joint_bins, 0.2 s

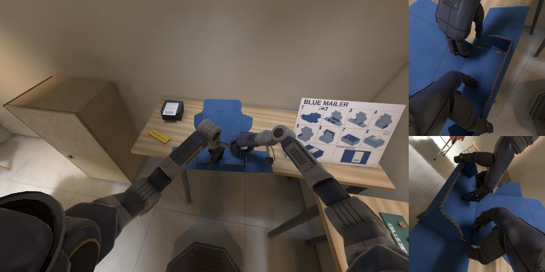R joints 31 51 -67 60 82 -56 -80, 598 -93 36, 30 6 -95, 9 99 9, 40, tips 15 19 124, 24 74 125, 6 74 125, -10 40 67, -22 39 59. L joints 3 38 -40 74 21 -88 9, 502 30 35, -32 16 -93, -84 42 36, 88, tips 17 5 124, 21 -99 126, 6 -97 125, -10 -41 64, -21 -39 58. Torso joints 627. Base. Camera 109 13 666, 65 11 -75, 16 -99 0

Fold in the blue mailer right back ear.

133 127 132 128 136 119 123 110 128 128 128 128 128 128 128 129 129 128 128 128 128 128 128 128 128 128 128 128 128 128 232 128 128 128 128 128 128 128 128 128 128 128 128 128 128 128 128 128 128 128
